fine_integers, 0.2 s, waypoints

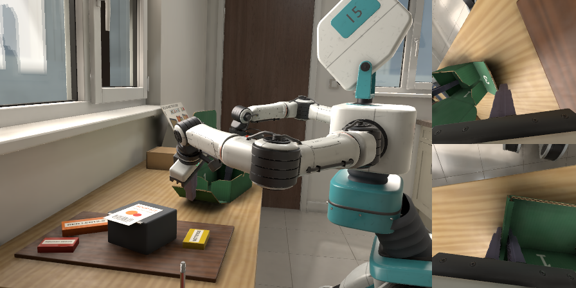R 543 -101 796, 16 2 -99, -5 100 1, 14. L 499 258 835, 28 -52 -81, 11 85 -51, 0. Base. Camera -41 1168 1163, 45 -88 -16, -89 -46 3
54291,-10057,79622,-703,29752,182,1438,49863,25766,83498,439,27337,-7726,0,0,0,0

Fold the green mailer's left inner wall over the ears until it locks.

54167,-10168,78309,-780,29768,72,1491,50209,22007,87946,404,27397,-7267,40,-54,11,2
